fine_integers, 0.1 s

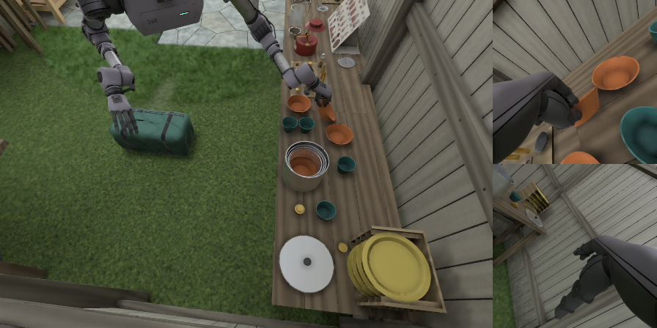R 284 -303 1094, 52 -19 -83, 84 26 47, 96, tips 15 -12 123, 26 106 124, 5 106 125, -16 106 122, -40 102 103. L 389 609 932, 5 8 -100, -49 -87 -9, 0, tips 16 -41 122, 21 -55 125, 5 -53 124, -12 -41 57, -27 -38 53. Base. Camera 1066 -109 1867, -47 19 -86, 41 91 -2
28425,-30256,109411,16121,20050,2500,9600,1505,-1220,12302,2593,10550,12441,500,10637,12530,-1611,10626,12172,-3973,10206,10316,38912,60912,93246,-29533,7797,-366,0,1559,-4137,12248,2108,-5451,12524,500,-5321,12425,-1157,-4103,5747,-2730,-3825,5310,0,0,0

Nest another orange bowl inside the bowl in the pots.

28450,-30281,109427,16118,20041,2491,9600,1499,-1201,12307,2591,10539,12445,500,10631,12533,-1610,10615,12175,-3972,10200,10320,40648,58874,97343,-29623,8099,-282,0,1659,-5137,11948,2002,-4578,12193,500,-4683,12083,-1157,-4203,5647,-2730,-3925,5110,3,1,-1
